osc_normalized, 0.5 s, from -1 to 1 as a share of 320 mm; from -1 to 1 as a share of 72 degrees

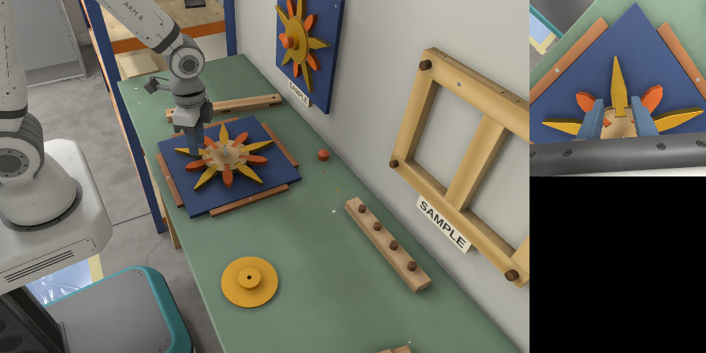R 414 -39 48, -1 0 -100, 66 75 -1, 35. Camera 192 -730 639, 36 61 -70, 86 -51 0

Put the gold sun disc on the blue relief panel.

[-0.043, -0.276, 0.068, 0.001, 0.000, -0.097, 0.37]
